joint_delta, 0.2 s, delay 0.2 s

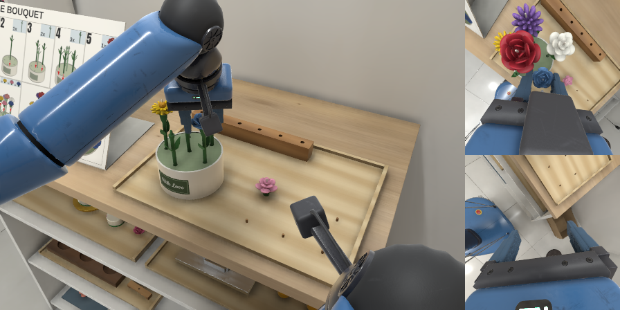R joints 8 -32 136 15 -79 104, 330 -196 985, 45 19 -87, 84 -42 34, 94. L joints -22 10 103 -20 -99 50, 534 113 1010, 35 22 -91, 56 -83 1, 39. Torso joints 804. Base. Camera 90 -211 1375, 67 40 -62, 51 -86 -1

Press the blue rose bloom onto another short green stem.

R497505499498496504500 L505499486508507500462 T499 B500500500
